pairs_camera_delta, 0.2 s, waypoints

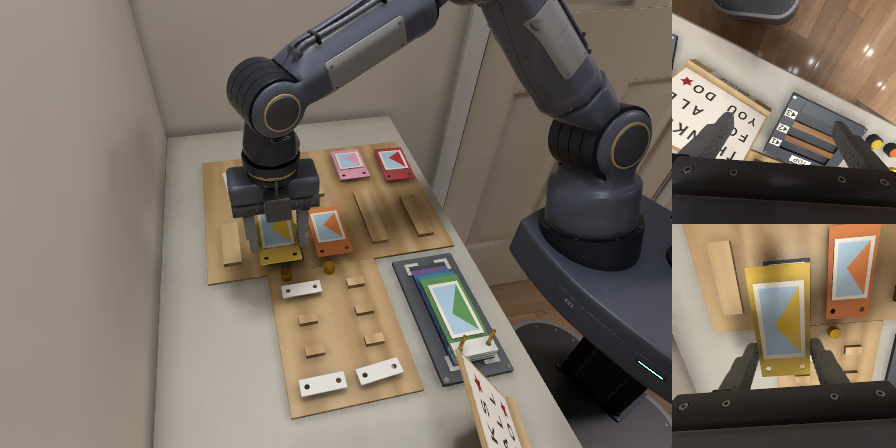R -83 22 651, -3 71 70, 97 -14 19, 57. L 296 216 298, -3 71 70, 56 59 -58, 110. Base. Camera 551, 3 -71 -70

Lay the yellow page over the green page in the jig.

R: position x=+99 y=+30 z=-32 rotation rx=-0.3 ry=+0.4 rz=+0.3 grip=-5 | L: position x=+0 y=+0 z=+0 rotation rx=+0.0 ry=-0.1 rz=+0.1 | base forward=+0 left=+0 turn_left=+0.0
